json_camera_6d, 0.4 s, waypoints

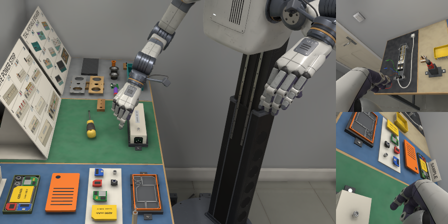R -157 35 1471, -28 80 52, -29 45 -84, 36, tips 15 10 125, 15 78 126, 6 44 74, -10 40 66, -22 39 60. L 245 -28 872, -10 87 49, 78 -24 58, 96, tips 15 12 123, 21 -106 124, 4 -106 125, -13 -107 122, -28 -104 102. Base. Camera 846, 10 -87 -49
{"right": {"position": [-0.157, 0.035, 1.471], "rotation": [0.915, 0.388, -0.112, -0.294, 0.449, -0.844], "gripper": 0.036, "thumb": [0.015, 0.010, 0.125], "index": [0.015, 0.078, 0.126], "middle": [0.006, 0.044, 0.074], "ring": [-0.010, 0.040, 0.066], "little": [-0.022, 0.039, 0.060]}, "left": {"position": [0.245, -0.028, 0.872], "rotation": [-0.620, -0.440, 0.650, 0.779, -0.240, 0.580], "gripper": 0.096, "thumb": [0.015, 0.012, 0.123], "index": [0.021, -0.106, 0.124], "middle": [0.004, -0.106, 0.125], "ring": [-0.013, -0.107, 0.122], "little": [-0.028, -0.104, 0.102]}, "base": [0.000, 0.000, 0.000]}

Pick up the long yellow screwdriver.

{"right": {"position": [-0.212, 0.030, 1.470], "rotation": [0.623, 0.664, -0.413, -0.720, 0.281, -0.635], "gripper": 0.030, "thumb": [0.015, 0.015, 0.125], "index": [0.015, 0.073, 0.125], "middle": [0.006, 0.044, 0.074], "ring": [-0.010, 0.040, 0.065], "little": [-0.022, 0.039, 0.059]}, "left": {"position": [0.245, -0.028, 0.871], "rotation": [-0.619, -0.440, 0.650, 0.779, -0.240, 0.579], "gripper": 0.096, "thumb": [0.015, 0.012, 0.123], "index": [0.021, -0.106, 0.124], "middle": [0.004, -0.106, 0.125], "ring": [-0.013, -0.107, 0.122], "little": [-0.028, -0.104, 0.102]}, "base": [0.000, 0.000, 0.000]}
